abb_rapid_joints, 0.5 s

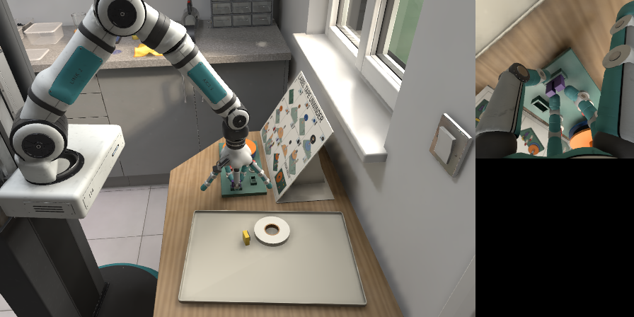R joints -23 36 110 0 33 -72, 514 196 47, -1 0 -100, -9 100 0, 31, tips 0 -24 146, 106 -34 135, 14 19 146, -14 19 146, -104 -34 136. Torso joints 650. Base. Camera 590 -693 820, -6 79 -60, 100 6 -2
MoveAbsJ [-23.3,36.5,110.5,0.0,33.3,-72.1], vmax, fine, tool0;
g_MoveTo 31.1;
Set_thumb [0.0,-24.0,146.1];
Set_index [106.2,-34.4,135.2];
Set_middle [13.9,19.2,146.3];
Set_ring [-13.6,18.6,146.1];
Set_little [-103.8,-33.8,136.2];
Set_torso [650.2];
Set_base [0.0,0.0,0.0];

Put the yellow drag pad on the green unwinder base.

MoveAbsJ [-21.9,30.0,113.8,0.3,34.0,-69.5], vmax, fine, tool0;
g_MoveTo 31.8;
Set_thumb [0.0,-23.7,146.3];
Set_index [109.9,-35.8,132.5];
Set_middle [14.6,19.9,146.0];
Set_ring [-14.2,19.3,146.0];
Set_little [-113.2,-36.9,128.7];
Set_base [0.2,0.0,0.0];
